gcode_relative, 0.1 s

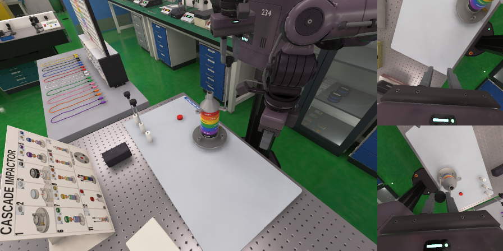R 333 75 401, 0 0 -100, 90 -43 0, 26. L 390 299 263, 0 0 -100, -91 -41 0, 35. Base. Camera 728 465 652, -36 -62 -70, -82 56 -7

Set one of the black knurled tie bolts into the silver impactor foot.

T1 G91 G1 X0.1 Y-0.2 Z-8.2 A0.0 B0.0 C0.0 S0.0
